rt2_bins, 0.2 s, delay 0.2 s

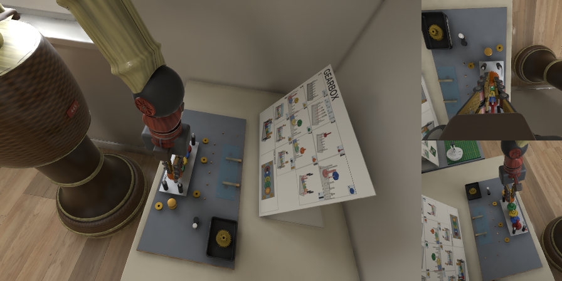R 570 -178 107, 0 0 -100, -100 7 0, 9. Base. Camera 661 -419 606, 0 57 -82, 99 8 6

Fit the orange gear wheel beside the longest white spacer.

0 128 128 124 128 128 128 242 128 128 128
